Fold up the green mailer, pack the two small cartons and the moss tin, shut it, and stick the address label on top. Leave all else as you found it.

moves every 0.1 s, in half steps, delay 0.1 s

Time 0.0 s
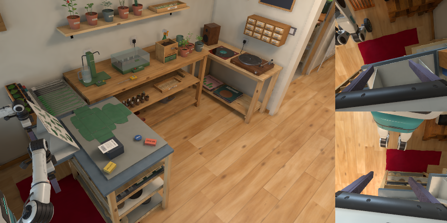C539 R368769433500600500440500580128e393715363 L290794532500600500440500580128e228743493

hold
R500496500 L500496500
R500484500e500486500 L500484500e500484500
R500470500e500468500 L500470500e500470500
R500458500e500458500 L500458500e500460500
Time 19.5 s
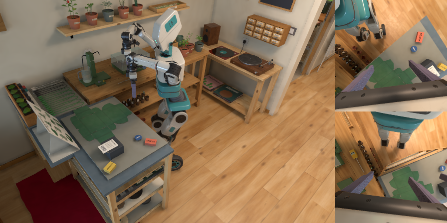C539 R433738679500600500518500402128e442684753 L451747611500600500518500402128e520681579

B506500519
L500502498 B511500533
L501502496 B516500546
R498500498 B519501556
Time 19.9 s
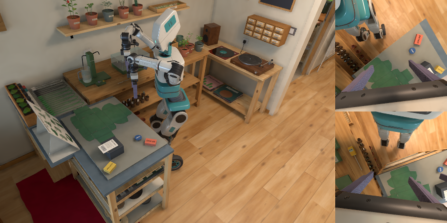C539 R432738674500600500523500403128e436684748 L454747607500600500523500403128e524681579

R498500498 B521501564
L502500498 B523502569
B524502572
R500500498 B524502572
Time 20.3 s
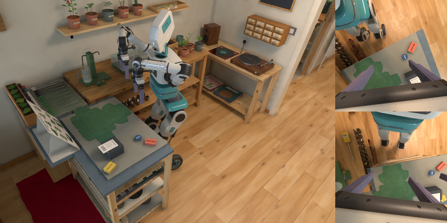C539 R429738654500600500542500409128e419684727 L464747592500600500542500409128e538681578

B522501569
L500500500 B520501563
B518501554
R500500502 B515501544
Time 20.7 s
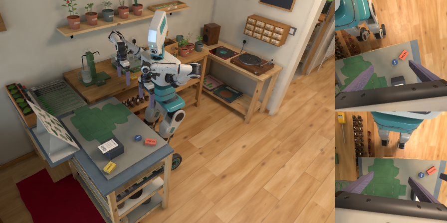C539 R431738632500600500560500420128e406684701 L478747579500600500560500420128e554681581

B510500532
L500500502 B505500518
hold
R500500502 L498498502
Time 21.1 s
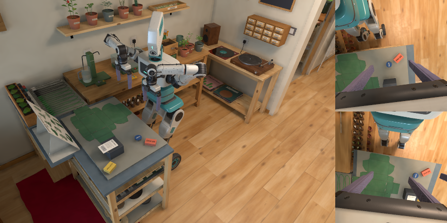C539 R434738621500600500568500427128e402684688 L486747573500600500568500427128e561681584

hold
hold
hold
R483496504500516500500
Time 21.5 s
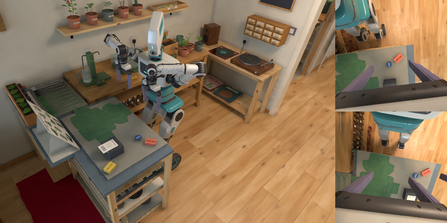C539 R434738622500600500568500426128e402684688 L486747574500600500568500426128e560681584

R459494511500532500500
R426510521500542500500
R400530527500548500500
R389546529500548500500e457522554
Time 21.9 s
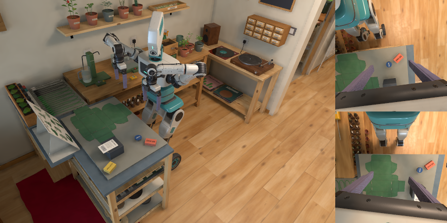C539 R425739624500600500551500414128e398685693 L486747574500600500568500427128e560681584

R391552529500544500500e463524549
R396556528500542500500e463528545
R396558528500540500500
R396560528502538502500
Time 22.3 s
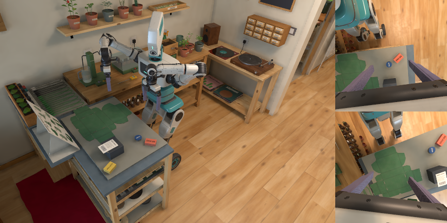C539 R401750630501600500518500402128e389691704 L486747574500600500568500427128e560681584

R398562527502538502500
R400564525500536502500
R402568528500536500500e481532522
R402570526500536500500
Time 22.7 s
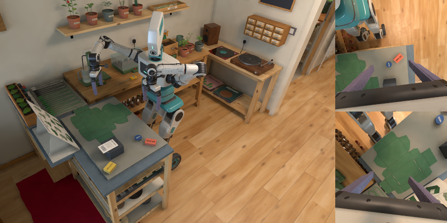C539 R378764636500600500489500401128e382699711 L486747574500600500568500427128e560681584

R405570524500536502500
R407574525500536502500
R409576525500536502500
R411580523500536502500
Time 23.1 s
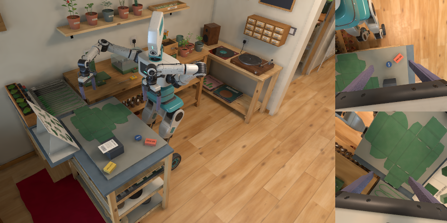C539 R356780641501600500462500408128e378707713 L486747574500600500568500427128e560681584

R413584522500536502500
R422592520500538502500
R431594516500536502500
R451586510500530502500
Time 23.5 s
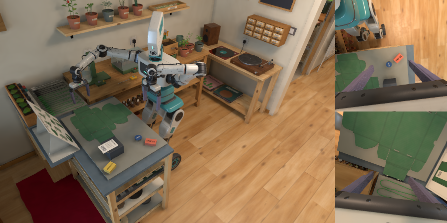C539 R337799647501600500437501422128e376719709 L486747574500600500568500427128e560681584

R472568504500524502500
R490538500
R496510499500504502500
hold
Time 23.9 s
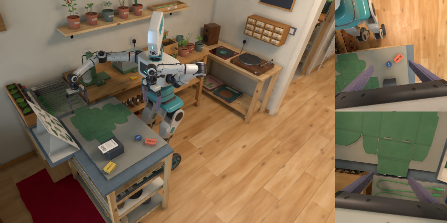C539 R330814648501600500424501435128e375728705 L486747574500600500568500427128e560681584

R500498498
hold
hold
R500500500
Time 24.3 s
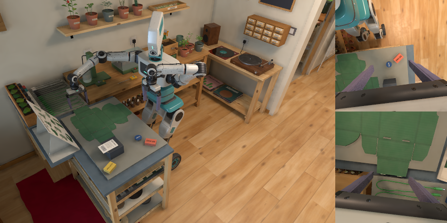C539 R330814648500600500424500435128e375728705 L486747574500600500568500427128e560681584

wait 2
R500516498500498500500
R501530496e502512490
R501530496e504508493
R500522498
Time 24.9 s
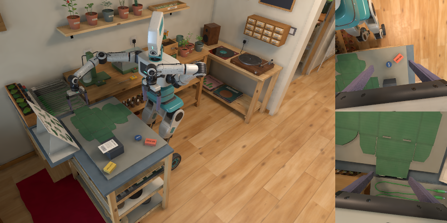C539 R330818648500600500424500434128e375730704 L486747574500600500568500427128e560681584

R500518500
R500514500
R500508500
hold
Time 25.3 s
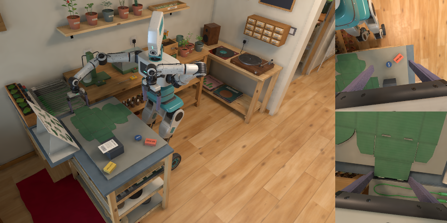C539 R330822648500600500424500435128e376731703 L486747574500600500568500427128e560681584

hold
R500500500498500500480
hold
hold
hold
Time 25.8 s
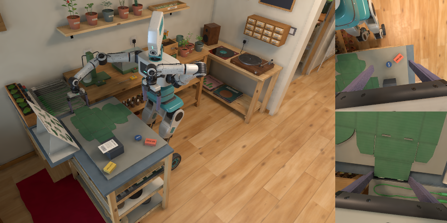C539 R330822648500600500424500435128e375732703 L486747574500600500568500427128e560681584

hold
hold
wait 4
R500492500
R502486500
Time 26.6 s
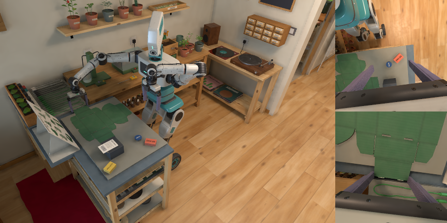C539 R330822648500600499424500434121e375732703 L486747574500600500568500427128e560681584

R514488503
R525496508500498500500
R532498511
R540498515500498498500
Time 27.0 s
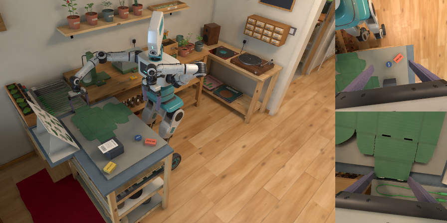C539 R332820648500600500425499434121e375729707 L486747574500600500568500427128e560681584

R545498518500496498500
R551500521
R555500522
R557498521500498498500e499496543
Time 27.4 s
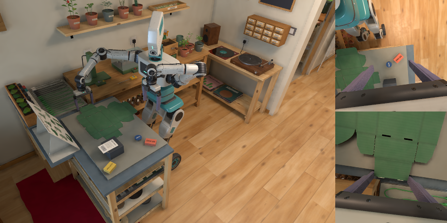C539 R342820652500600500426500433121e374725715 L486747574500600500568500427128e560681584

R562498518
R564498514500498498500
R566500508
R566500506500500498500
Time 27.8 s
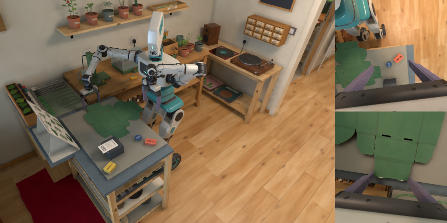C539 R356819656500600500427499432121e374723724 L486747574500600500568500427128e560681584

R561500501500502498500
R551500499500502498500
R529500498
hold
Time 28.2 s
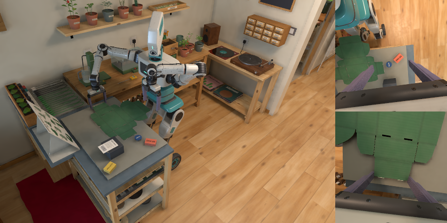C539 R369819657500600500426500433121e374722726 L486747574500600500568500427128e560681584

hold
hold
B499500500
B490500500
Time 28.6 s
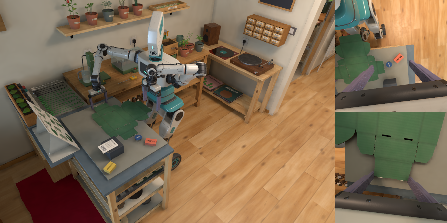C539 R370819657500600500426500433121e374722726 L486747574500600500568500427128e560681584

B475500499
R503496503 B461500499
B454500499
B455500500
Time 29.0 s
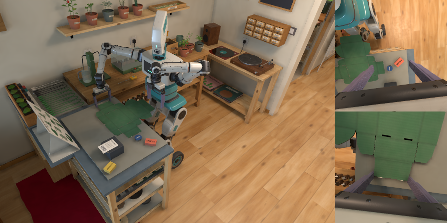C539 R379819666500600500425500433121e381722733 L495747582500600500568500426128e567681590

B464500500
B480500500
hold
hold
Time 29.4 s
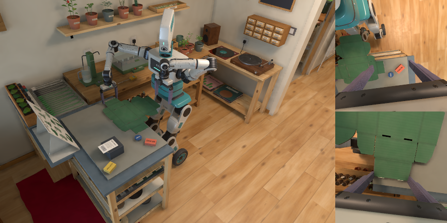C539 R389819675500600499426499433121e393722744 L505746592500600500568500426128e579681601

hold
R502500500500502500500
hold
R500500500
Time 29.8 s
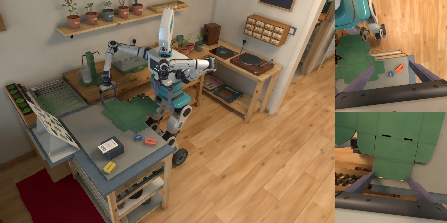C539 R388819674500600500425500433121e393722743 L504747591500600500568500426128e578681600

hold
hold
R509504506
R514508511
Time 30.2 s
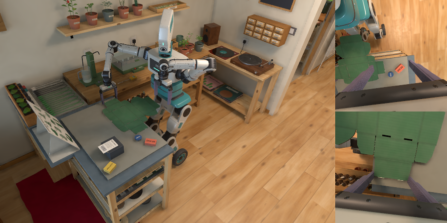C539 R388819674500600500425500434121e393722743 L504747591500600500568500426128e578681601

R512512509
R505512503
R502510500
hold
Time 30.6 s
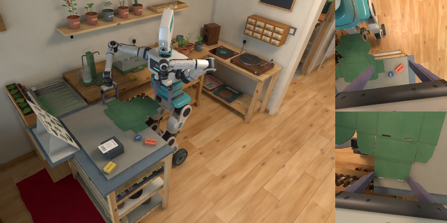C539 R390821676500600500425500434121e393722744 L504747591500600500568500426128e578681601

hold
hold
L497502497500500502500
L493506492499502504500
L489512485499502506500e504502501
